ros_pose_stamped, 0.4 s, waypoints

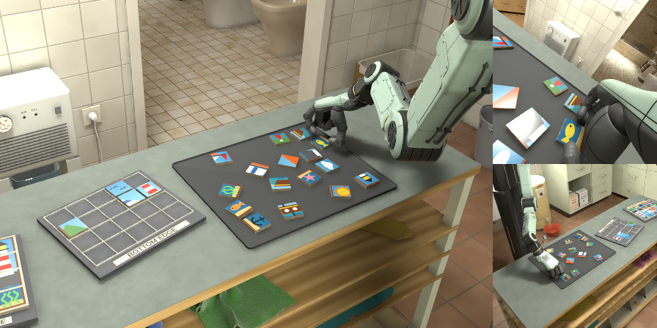R 495 -459 21, 4 12 -99, 96 -29 0, 30, tips 22 22 129, 22 90 131, 8 52 89, -14 48 80. Base. Camera -22 860 891, 41 -71 -57, -85 -52 4
pose: {position: {x: 0.4952, y: -0.4590, z: 0.0214}, orientation: {x: -0.802, y: -0.594, z: -0.052, w: 0.036}}
gripper: {position: 0.0297}
thumb: {thumb_x: 0.0221, thumb_y: 0.0222, thumb_z: 0.1291}
index: {index_x: 0.0221, index_y: 0.0898, index_z: 0.1305}
middle: {middle_x: 0.0081, middle_y: 0.0520, middle_z: 0.0891}
ring: {ring_x: -0.0135, ring_y: 0.0483, ring_z: 0.0796}
base: {forward: 0.0000, left: 0.0000, turn_left: 0.000}

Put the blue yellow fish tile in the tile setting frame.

pose: {position: {x: 0.4949, y: -0.4594, z: 0.0080}, orientation: {x: -0.803, y: -0.593, z: -0.049, w: 0.035}}
gripper: {position: 0.0298}
thumb: {thumb_x: 0.0220, thumb_y: 0.0228, thumb_z: 0.1291}
index: {index_x: 0.0222, index_y: 0.0899, index_z: 0.1305}
middle: {middle_x: 0.0081, middle_y: 0.0520, middle_z: 0.0892}
ring: {ring_x: -0.0136, ring_y: 0.0489, ring_z: 0.0791}
